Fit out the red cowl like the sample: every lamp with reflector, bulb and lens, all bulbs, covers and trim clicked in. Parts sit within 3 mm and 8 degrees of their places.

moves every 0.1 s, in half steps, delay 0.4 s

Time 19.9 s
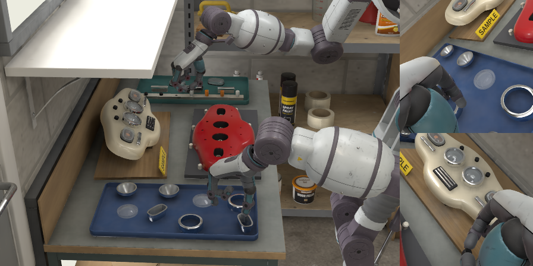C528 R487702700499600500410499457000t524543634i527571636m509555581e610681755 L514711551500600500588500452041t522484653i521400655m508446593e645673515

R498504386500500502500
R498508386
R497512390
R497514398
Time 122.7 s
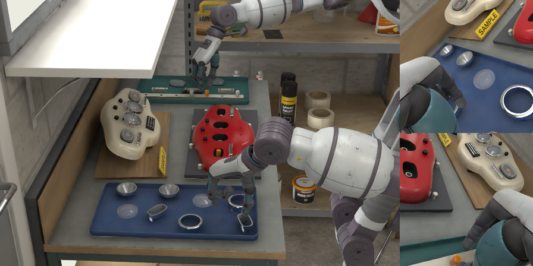C528 R502713740500600501431500428011t521536653i523580655m508554593e625645795 L514711551500600500588500452041t522484653i521400655m508446593e645674514

hold
hold
Rt500502500i500498500
Rt500506500i500495500
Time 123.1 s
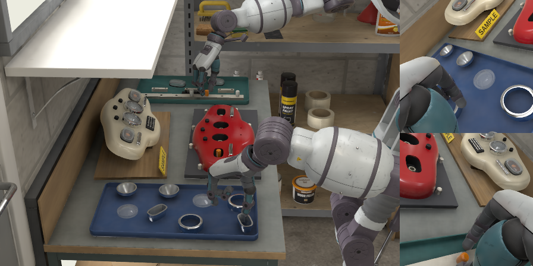C528 R503718740500600500431500428011t521536653i523580655m508554593e625647793 L514711551500600500588500452041t522484653i521400655m508446593e645674514

hold
Rt500505500i501494500
Rt500505500i501495500
Rt500505500i501494500
Rt500504499i500496499
Rt501508497i501492497m500500497
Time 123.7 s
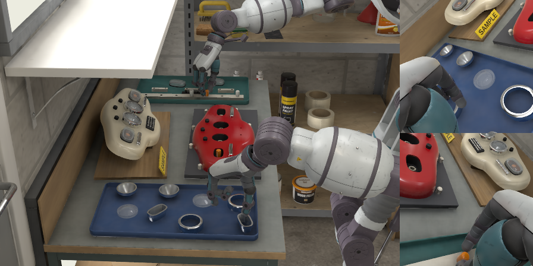C528 R503718740500600501431500428004t521541653i524576655m508554593e625647793 L514711551500600500588500452041t522484653i521400655m508446593e645674514

R500500500t502512496i502489496m500499496
R500496500m500500496
R500490500t502513496i502488496m500500496
R500486500m500500496
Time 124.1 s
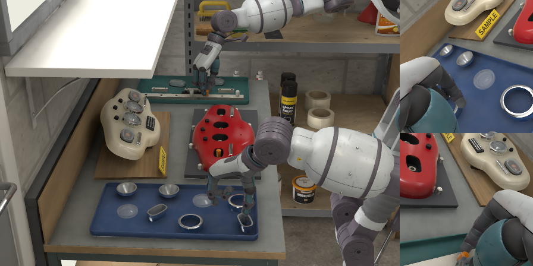C528 R503717740500600501431500428001t521542654i524573656m508554593e625647793 L514711551500600500588500452041t522484653i521400655m508446593e645674514

R500480500m500500496
R500478500
R500478500m500500496
R500482502
